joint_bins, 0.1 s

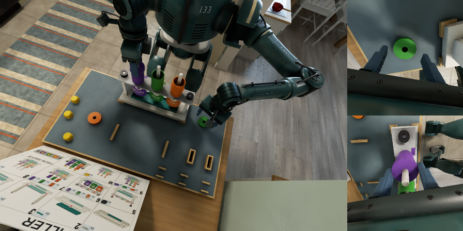R joints 131 31 -107 108 -55 86 151, 377 -96 985, 1 0 -100, -99 -17 0, 51. L joints 89 55 -90 118 89 -90 -143, 396 213 812, 0 0 -100, -44 -90 0, 70. Torso joints 252. Base. Camera 702 63 1416, -41 2 -91, -28 95 14

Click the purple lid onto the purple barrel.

128 128 128 128 128 128 128 95 125 128 126 128 124 131 128 162 128 128 128 128
